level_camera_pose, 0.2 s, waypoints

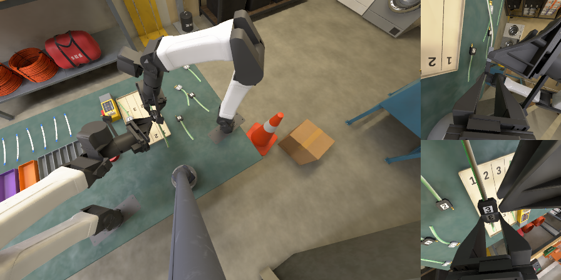R -235 501 318, -43 90 3, -82 -37 -44, 31. L -240 487 270, 66 40 64, 33 -92 22, 27. Camera 619, 0 93 36, 100 0 0
R441625329457590503418463456031 L440622318566540564533408522027

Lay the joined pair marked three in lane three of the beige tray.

R435625332462592507417469454021 L434618313560540570533409524027
